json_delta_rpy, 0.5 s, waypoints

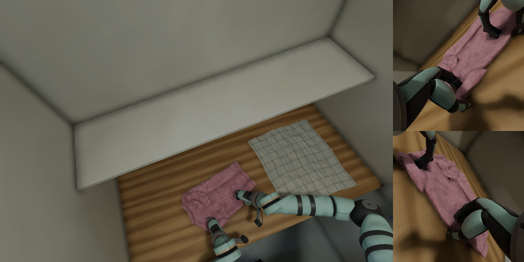R 487 -154 13, 1 0 -100, 92 40 1, 25, tips 13 20 104, 18 58 105, 3 58 105. L 444 7 15, 0 -1 -100, -100 -6 0, 36, tips 13 -15 104, 18 -63 105, 4 -63 105. Base. Camera 333 36 1003, 50 -15 -85, -45 -88 -11

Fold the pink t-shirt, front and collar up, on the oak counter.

{"right": {"position": {"x": -0.4, "y": 0.0, "z": -3.1}, "rotation": {"roll": -0.1, "pitch": 0.3, "yaw": 0.0}, "grip": 0.19, "thumb": {"thumb_x": 0.0, "thumb_y": 5.0, "thumb_z": 0.0}, "index": {"index_x": 0.3, "index_y": -4.0, "index_z": -0.1}, "middle": {"middle_x": 0.1, "middle_y": -5.3, "middle_z": 0.3}}, "left": {"position": {"x": 0.2, "y": 0.3, "z": -0.9}, "grip": 0.33, "thumb": {"thumb_x": 0.0, "thumb_y": -4.9, "thumb_z": 0.0}, "index": {"index_x": 0.0, "index_y": 4.3, "index_z": 0.7}, "middle": {"middle_x": 0.0, "middle_y": 4.0, "middle_z": 0.0}}}
